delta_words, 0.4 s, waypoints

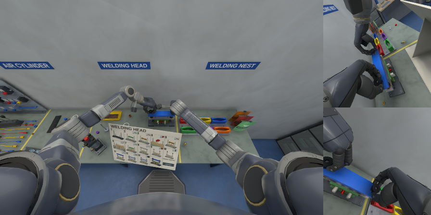R 78 649 426, -1 100 0, 8 0 100, 20, tips 14 30 124, 24 65 126, 6 65 125, -10 41 57, -22 40 52. L -80 648 424, -1 100 0, -99 -1 -16, 19, tips 17 -30 124, 24 -62 125, 6 -65 125, -10 -41 57, -21 -40 52. Base. Head 0 54. Camera 821, 0 81 58, 100 0 0

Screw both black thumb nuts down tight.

R left 1 up 1 away 1 cw 29 open 6t500497500i500503500m500503500r501499501l501500501 L up 1 away 3 cw 29 open 6t500502500i500497500m500497500r500501501l500501501 B500500500
